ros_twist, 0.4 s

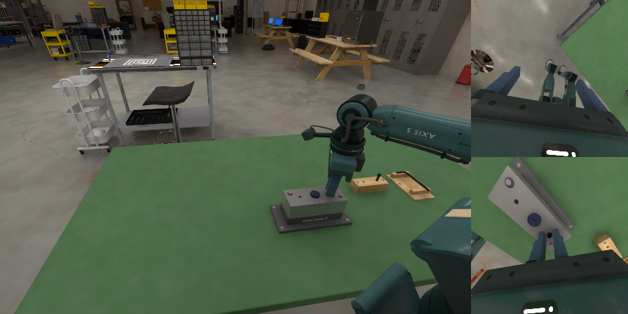R 339 -470 975, 1 1 -100, 61 -79 0, 15. L 385 285 1198, -1 0 -100, 20 -98 0, 110. Base. Head -31 34. Camera 105 -46 1358, 71 -43 -56, -52 -86 0

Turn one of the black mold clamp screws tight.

right_twist: {linear: {x: 0.001, y: 0.000, z: 0.000}, angular: {x: -0.01, y: -0.02, z: 2.04}}
right_gripper: {position: 0.015}
left_twist: {linear: {x: 0.000, y: 0.000, z: 0.000}, angular: {x: 0.00, y: 0.00, z: 0.00}}
left_gripper: {position: 0.110}
cmd_vel: {linear: {x: 0.000, y: 0.000}, angular: {z: 0.000}}
head: {pan: 0.00, tilt: 0.00}
